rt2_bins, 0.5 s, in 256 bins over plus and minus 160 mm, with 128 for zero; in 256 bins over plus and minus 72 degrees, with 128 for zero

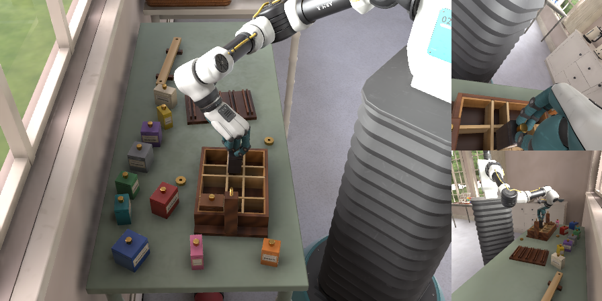R 325 -359 142, -1 4 -100, -15 99 4, 7, tips 15 34 124, 24 56 126, 7 57 125, -10 42 58, -22 41 52. Base. Camera 1028 226 1030, -54 -47 -70, -66 75 0

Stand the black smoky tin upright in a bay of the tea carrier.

0 128 130 123 131 125 128 255 127 126 129 128 129 128 128 128 128 128 128 129 129 127 130 128 128 128
